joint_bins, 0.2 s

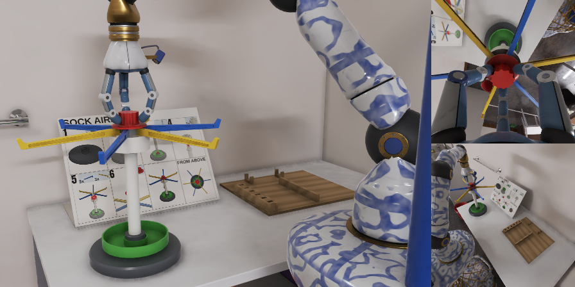R joints -15 31 28 67 -15 85 -116, 505 271 1078, 1 -1 -100, -92 40 -1, 42, tips 0 -29 147, 26 15 147, -25 14 147. Torso joints 491. Base. Camera -266 741 1217, 72 -66 -22, -68 -73 -1

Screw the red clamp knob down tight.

128 128 128 128 128 128 128 38 128 130 126 123 125 124 134 125 124 128 128 128 128
